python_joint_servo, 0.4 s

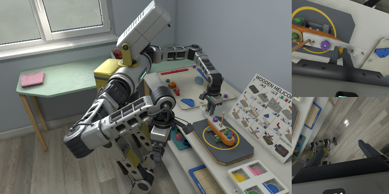R joints 131 82 -102 109 106 -115 31, 331 -400 340, 0 0 -100, 0 -100 0, 110. L joints 86 37 -94 98 85 -85 -78, 453 142 124, 0 1 -100, -64 76 0, 16. Torso joints 390. Base. Camera 476 -904 917, -30 77 -57, 94 34 -4
right.servo_j([2.295, 1.429, -1.781, 1.910, 1.850, -2.011, 0.533])
right.gripper.move(0.110)
left.servo_j([1.494, 0.640, -1.633, 1.713, 1.488, -1.478, -1.361])
left.gripper.move(0.016)
torso.move(0.390)
base.move(0.000, 0.000, 0.000)

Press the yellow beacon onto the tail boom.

left.servo_j([1.483, 0.639, -1.637, 1.701, 1.479, -1.468, -1.371])
left.gripper.move(0.000)
